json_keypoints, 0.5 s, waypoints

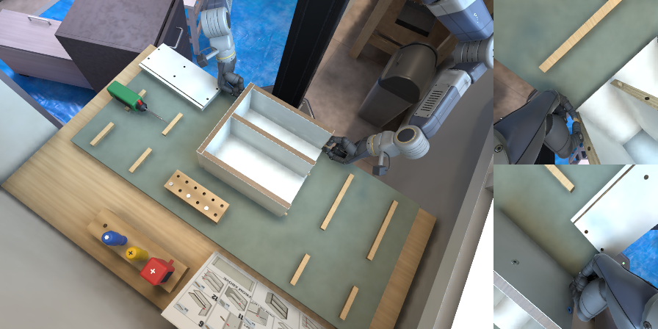R 359 -38 70, 3 87 -50, 14 -50 -85, 0, tips 21 44 80, 17 47 124, 6 43 74, -10 40 67, -22 39 60. L 361 257 62, -2 -97 -26, -16 -25 95, 0, tips 17 -36 106, 19 -53 108, 7 -45 63, -10 -43 56, -22 -42 51. Base. Camera 830 187 840, -34 -12 -93, -51 86 7
{"right": {"points": [354.7, -141.6, 130.5, 357.4, -32.8, 79.0, 360.2, -42.8, 61.9], "thumb": [20.8, 44.1, 80.2], "index": [17.2, 47.5, 124.4], "middle": [6.3, 43.4, 74.2], "ring": [-10.2, 39.9, 66.6], "little": [-22.3, 38.6, 60.0]}, "left": {"points": [363.5, 373.4, 92.4, 359.2, 255.0, 71.1, 362.4, 260.0, 52.0], "thumb": [17.4, -35.8, 105.9], "index": [18.9, -53.3, 107.8], "middle": [6.7, -44.7, 62.7], "ring": [-10.0, -43.2, 56.2], "little": [-22.0, -41.5, 50.9]}, "base": [0.0, 0.0, 0.000]}

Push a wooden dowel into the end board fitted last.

{"right": {"points": [353.9, -143.0, 130.5, 356.3, -33.9, 79.5, 359.2, -43.8, 62.4], "thumb": [20.9, 44.4, 80.7], "index": [18.1, 45.6, 123.8], "middle": [6.3, 43.4, 74.1], "ring": [-10.2, 39.9, 66.5], "little": [-22.6, 38.6, 59.9]}, "left": {"points": [363.0, 371.7, 90.5, 357.7, 252.3, 72.9, 361.8, 258.8, 47.5], "thumb": [17.3, -29.4, 106.8], "index": [17.9, -58.9, 108.0], "middle": [6.7, -44.8, 63.3], "ring": [-10.1, -43.4, 55.9], "little": [-21.7, -41.5, 50.9]}}
